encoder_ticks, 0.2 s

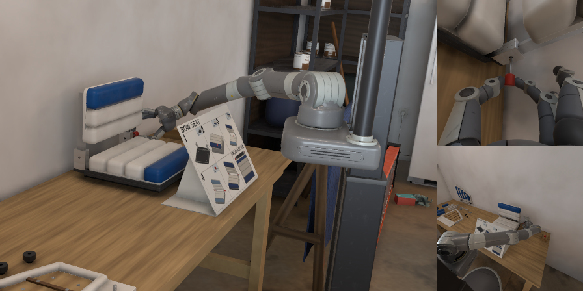R joints 64 94 56 40 -9 69 -96, 763 -382 83, 72 55 -42, 57 -14 81, 14, tips 0 -21 175, 30 95 176, 0 17 177, -30 101 174. Torso joints 765. Base. Camera 134 1715 679, 13 -95 -28, -99 -16 7
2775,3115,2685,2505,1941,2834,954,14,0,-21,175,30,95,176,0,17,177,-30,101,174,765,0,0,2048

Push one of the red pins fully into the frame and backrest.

2730,3121,2662,2429,1914,2901,960,0,0,0,166,30,95,176,0,-15,160,-30,109,170,765,0,0,2049
